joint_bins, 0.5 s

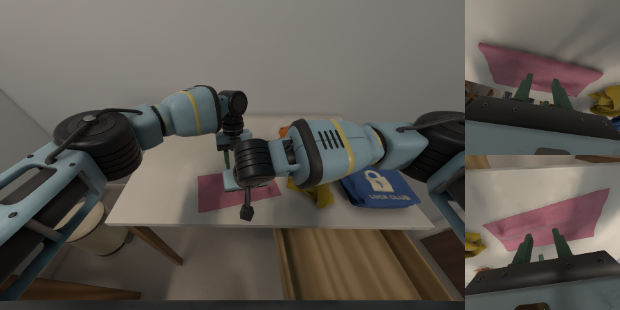R joints 118 21 -98 116 66 -82 88, 464 -28 882, 35 6 -94, -17 98 0, 40. L joints 118 -1 -98 50 112 -93 -120, 550 -9 881, -33 -6 -94, 18 -98 0, 39. Torso joints 389. Base. Head 0 46. Camera 201 0 1293, 70 0 -72, 0 -100 0

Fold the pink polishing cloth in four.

123 128 124 128 121 130 130 92 123 126 127 125 125 131 126 90 128 128 128 128 128 128
